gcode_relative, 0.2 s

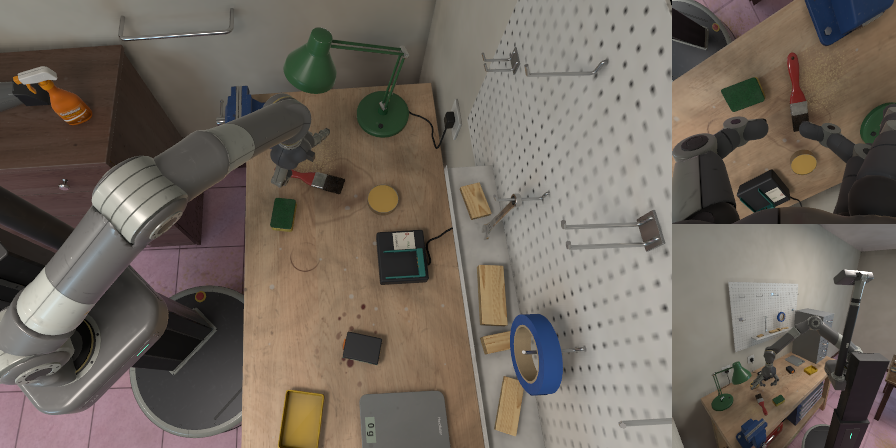R 44 645 189, -13 4 -99, -22 97 7, 38, tips 0 -32 157, 30 125 157, 0 29 160, -30 122 159. Camera 537 329 1281, -25 23 -94, 74 67 -4

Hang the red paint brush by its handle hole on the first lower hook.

G91 G1 X-20.4 Y3.1 Z-30.6 A-1.8 B2.0 C6.6 S37.5
